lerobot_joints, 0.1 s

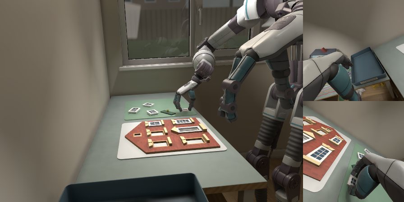R joints 24 65 -59 128 7 -73 88, 441 -293 41, 0 -1 -100, 95 -32 0, 33, tips 21 31 153, 30 84 154, 5 85 155. L joints 32 59 -14 103 52 -73 19, 674 483 298, 2 0 -100, -100 0 -2, 119, tips 21 13 152, 30 -130 154, 6 -130 154. Torso joints 569. Base. Camera 977 781 418, -28 -92 -26, -95 30 -5
{"right_j1.pos": 23.8, "right_j2.pos": 64.7, "right_j3.pos": -59.3, "right_j4.pos": 127.8, "right_j5.pos": 7.3, "right_j6.pos": -73.4, "right_j7.pos": 88.3, "right_grip.pos": 28, "right_thumb_x.pos": 21.5, "right_thumb_y.pos": 30.8, "right_thumb_z.pos": 153.0, "right_index_x.pos": 30.4, "right_index_y.pos": 84.0, "right_index_z.pos": 154.5, "right_middle_x.pos": 5.4, "right_middle_y.pos": 84.5, "right_middle_z.pos": 154.6, "left_j1.pos": 32.5, "left_j2.pos": 58.6, "left_j3.pos": -14.2, "left_j4.pos": 103.0, "left_j5.pos": 52.2, "left_j6.pos": -73.3, "left_j7.pos": 19.3, "left_grip.pos": 100, "left_thumb_x.pos": 21.4, "left_thumb_y.pos": 13.5, "left_thumb_z.pos": 151.9, "left_index_x.pos": 30.0, "left_index_y.pos": -129.6, "left_index_z.pos": 153.6, "left_middle_x.pos": 5.8, "left_middle_y.pos": -130.1, "left_middle_z.pos": 154.5, "t1.pos": 569.2, "forward.pos": 0.0, "left.pos": 0.0, "turn_left.pos": 0.0}

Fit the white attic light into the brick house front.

{"right_j1.pos": 26.6, "right_j2.pos": 63.1, "right_j3.pos": -58.0, "right_j4.pos": 128.3, "right_j5.pos": 10.7, "right_j6.pos": -76.3, "right_j7.pos": 85.7, "right_grip.pos": 16, "right_thumb_x.pos": 22.4, "right_thumb_y.pos": 43.2, "right_thumb_z.pos": 150.2, "right_index_x.pos": 30.1, "right_index_y.pos": 75.4, "right_index_z.pos": 152.6, "right_middle_x.pos": 5.5, "right_middle_y.pos": 80.0, "right_middle_z.pos": 153.4, "left_j1.pos": 32.5, "left_j2.pos": 58.5, "left_j3.pos": -14.3, "left_j4.pos": 102.8, "left_j5.pos": 52.2, "left_j6.pos": -73.3, "left_j7.pos": 19.2, "left_grip.pos": 100, "left_thumb_x.pos": 21.3, "left_thumb_y.pos": 13.5, "left_thumb_z.pos": 151.9, "left_index_x.pos": 30.0, "left_index_y.pos": -129.5, "left_index_z.pos": 153.6, "left_middle_x.pos": 5.8, "left_middle_y.pos": -130.1, "left_middle_z.pos": 154.5, "t1.pos": 569.3, "forward.pos": 0.0, "left.pos": -0.1, "turn_left.pos": 0.0}
